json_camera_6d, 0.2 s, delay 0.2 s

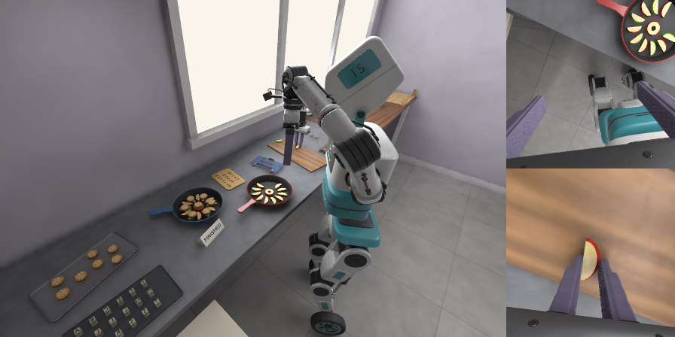R 331 -165 1695, -1 82 57, -80 -35 50, 22. L 126 -62 833, 0 82 57, 17 -56 81, 128. Base. Camera 1718, 0 -82 -57
{"right": {"position": [0.331, -0.165, 1.695], "rotation": [-0.605, 0.448, -0.658, -0.796, -0.347, 0.496], "gripper": 0.022}, "left": {"position": [0.126, -0.062, 0.833], "rotation": [-0.985, -0.098, 0.139, 0.170, -0.561, 0.810], "gripper": 0.128}, "base": [0.000, 0.000, 0.000]}

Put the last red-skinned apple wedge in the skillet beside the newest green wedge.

{"right": {"position": [0.331, -0.178, 1.687], "rotation": [-0.605, 0.448, -0.658, -0.796, -0.347, 0.496], "gripper": 0.019}, "left": {"position": [0.126, -0.062, 0.833], "rotation": [-0.985, -0.098, 0.140, 0.170, -0.561, 0.810], "gripper": 0.128}, "base": [0.000, 0.000, 0.000]}
